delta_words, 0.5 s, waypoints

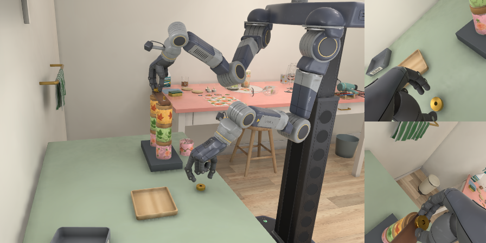R -89 270 1207, 0 100 0, -56 0 83, 22, tips 16 28 124, 24 64 125, 7 66 125, -10 42 56, -22 41 51. L 78 491 909, 0 100 0, 97 -1 26, 41, tips 15 -19 124, 24 -75 125, 6 -75 125, -10 -41 66, -22 -39 60. Base. Camera 1344, 1 32 95, 100 -3 0

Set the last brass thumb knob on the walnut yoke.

R right 1 up 3 away 1 ccw 43 open 10t500495500i500505500m500504500r500500500l501500500 L away 1 tipaway 0 open 1t500500500m500500500r500500500l500500500 B500500500
